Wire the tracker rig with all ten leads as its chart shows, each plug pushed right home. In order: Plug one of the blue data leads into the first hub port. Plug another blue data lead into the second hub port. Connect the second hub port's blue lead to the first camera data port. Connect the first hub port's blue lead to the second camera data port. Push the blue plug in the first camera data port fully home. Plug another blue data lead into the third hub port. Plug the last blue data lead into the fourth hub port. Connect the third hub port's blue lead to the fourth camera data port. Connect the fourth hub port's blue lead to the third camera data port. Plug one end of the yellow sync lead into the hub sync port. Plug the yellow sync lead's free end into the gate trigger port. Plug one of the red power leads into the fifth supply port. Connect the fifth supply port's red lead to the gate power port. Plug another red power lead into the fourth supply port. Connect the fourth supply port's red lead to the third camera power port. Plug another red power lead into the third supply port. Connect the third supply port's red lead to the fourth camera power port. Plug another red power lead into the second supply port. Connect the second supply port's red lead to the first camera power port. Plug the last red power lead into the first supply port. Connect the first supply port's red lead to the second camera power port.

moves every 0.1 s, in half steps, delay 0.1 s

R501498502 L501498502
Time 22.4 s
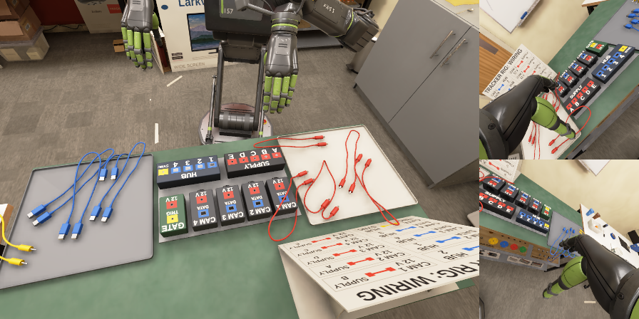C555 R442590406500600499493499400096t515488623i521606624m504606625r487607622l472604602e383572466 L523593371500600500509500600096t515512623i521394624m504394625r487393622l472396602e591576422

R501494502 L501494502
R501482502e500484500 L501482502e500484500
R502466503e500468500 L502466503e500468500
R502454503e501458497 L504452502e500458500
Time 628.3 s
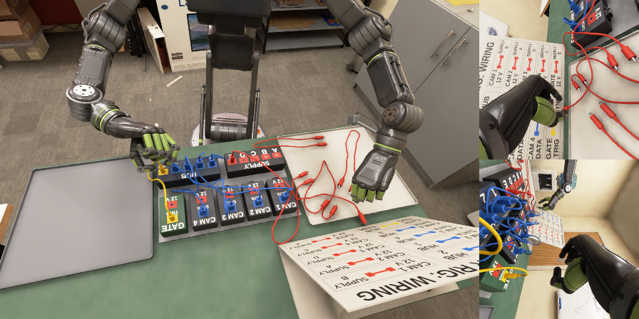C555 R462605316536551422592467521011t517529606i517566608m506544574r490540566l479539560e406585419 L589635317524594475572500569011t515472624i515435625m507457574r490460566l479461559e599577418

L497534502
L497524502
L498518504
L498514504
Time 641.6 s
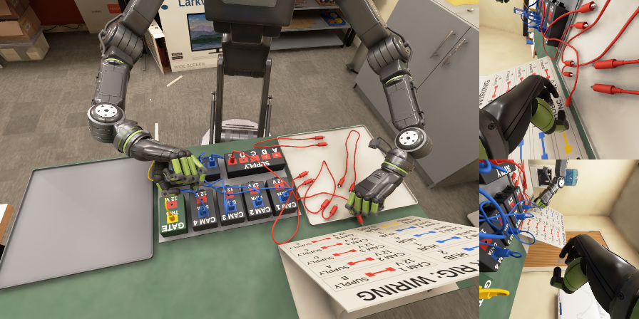C555 R478605301536551422592467521011t517529606i517566608m506544574r490540566l479539560e422585405 L593643307513581443597500523017t517476606i517432608m506456574r490460566l479461560e614586410

Lt500498500i500501500r500500499
Lt500498499i501504499
Lt500499500i500499500r500500501l501500500
Lr500500501
hold
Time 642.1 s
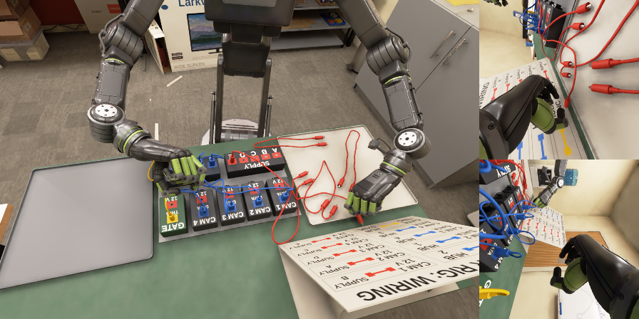C555 R478605301536551422592467521011t517529606i517566608m506544574r490540566l479539560e422585405 L593644307513581443597500522012t517472606i518435607m506456574r490460566l478461559e614587410

hold
L498502497
L497510492
L496518490497500499500
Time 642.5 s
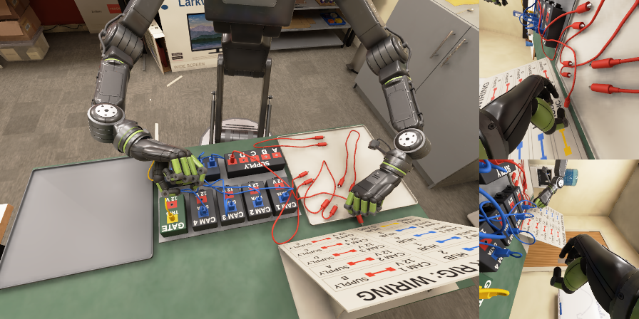C555 R478605302536551422592467521011t517529606i517566608m506544574r490540566l479539560e422585405 L593645306513581443597500522013t517473606i517433608m506456574r490460566l479461559e613587409

L495522491
L498520497
L498516501
L498510501
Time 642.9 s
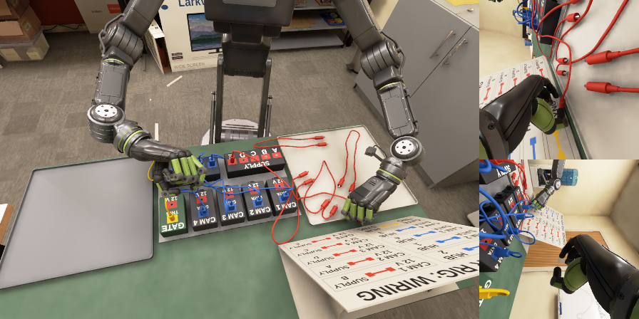C555 R478605301536551422592467521011t517529606i517566608m506544574r490540566l479539560e422585405 L592649304513580442597500522013t517473606i517433608m506456574r490460566l479461559e609589407

L498506501
L499500503
hold
hold
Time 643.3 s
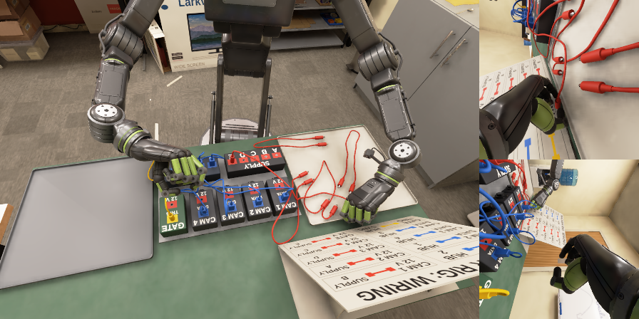C555 R478605301536551422592467521011t517529606i517566608m506544574r490540566l479539560e422585405 L592651304514580442597500522013t517473606i517433608m506456574r490460566l479461559e608589407

hold
Lt500495500i500505500
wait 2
Li500505500
Li500505500
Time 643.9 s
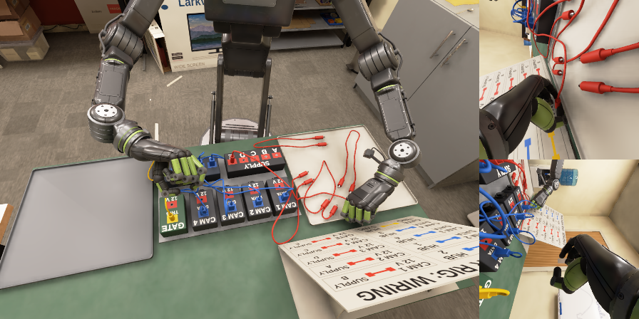C555 R478605301536551422592467521011t517529606i517566608m506544574r490540566l479539560e422585405 L592651304514580442597500522007t517468606i518437608m506456574r490460566l479461559e608589407

Lt500503500i500505500
Lt500504500i500505500
Li500505500
Li501505500
